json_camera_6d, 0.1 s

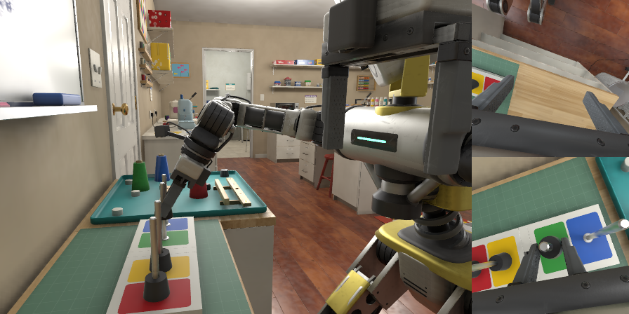R -146 103 615, -51 85 10, -11 -18 98, 34. L 122 -10 259, 0 98 18, 31 17 -94, 110. Base. Camera 304, 0 -98 -18
{"right": {"position": [-0.146, 0.103, 0.615], "rotation": [-0.853, -0.489, -0.183, -0.107, -0.180, 0.978], "gripper": 0.034}, "left": {"position": [0.122, -0.010, 0.259], "rotation": [0.951, -0.053, 0.304, 0.309, 0.169, -0.936], "gripper": 0.110}, "base": [0.000, 0.000, 0.000]}

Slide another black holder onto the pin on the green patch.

{"right": {"position": [-0.147, 0.136, 0.621], "rotation": [-0.853, -0.488, -0.182, -0.107, -0.178, 0.978], "gripper": 0.025}, "left": {"position": [0.122, -0.010, 0.259], "rotation": [0.951, -0.053, 0.304, 0.309, 0.169, -0.936], "gripper": 0.110}, "base": [0.000, 0.000, 0.000]}
